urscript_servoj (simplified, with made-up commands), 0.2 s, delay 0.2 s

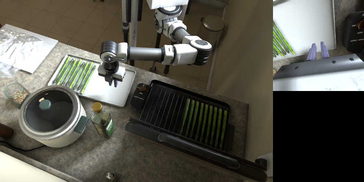R joints -7 110 80 107 69 93 -73, 532 -353 996, 1 -1 -100, 51 86 0, 16. Torso joints 577. Base. Camera 1008 -377 1756, -47 14 -87, 24 97 3
servoj([-0.1200, 1.9166, 1.3895, 1.8759, 1.2019, 1.6247, -1.2668])
rq_move(218)
set_torso([0.577])
set_base([0.000, 0.000, 0.0000])

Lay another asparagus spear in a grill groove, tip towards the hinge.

servoj([0.1842, 1.9131, 1.5114, 1.7776, 1.2327, 1.5516, -1.4561])
